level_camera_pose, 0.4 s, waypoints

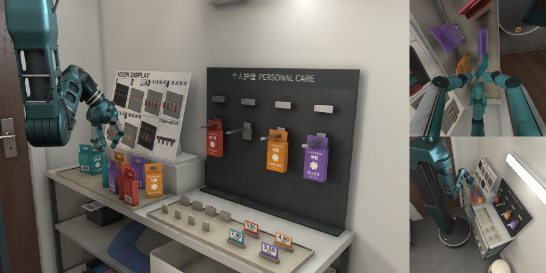R -328 271 1115, 0 97 25, -99 3 -11, 24, tips 0 -20 153, 17 10 152, -17 10 153. Base. Camera 427, 0 21 98, 100 0 0
R418568529500597525401503489024t500500500i500500500m500500500 B500500500

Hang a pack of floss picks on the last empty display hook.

R414570529497597525401500488024
